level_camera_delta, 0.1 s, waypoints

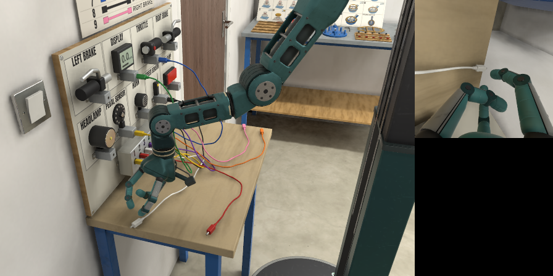R -178 646 758, -43 76 -49, -51 -65 -57, 35, tips 0 30 107, 20 12 152, -21 12 152. Base. Camera 1511, 0 50 87, 100 0 0

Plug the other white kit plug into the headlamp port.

R501499500500500500499t500499500i499500500m500500500 B501500500
